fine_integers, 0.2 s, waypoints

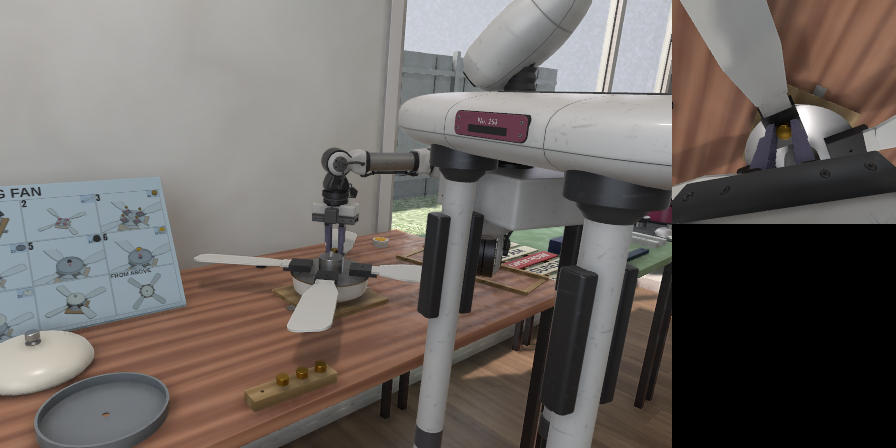R 603 141 105, 0 -2 -100, -64 -77 1, 20. Base. Camera -510 637 490, 88 -39 -25, -40 -92 4
60274,14119,10502,29339,-10676,193,2003,0,0,0

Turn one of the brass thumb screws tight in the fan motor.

60272,14137,10503,29340,-10675,189,3003,-7,-4,-2
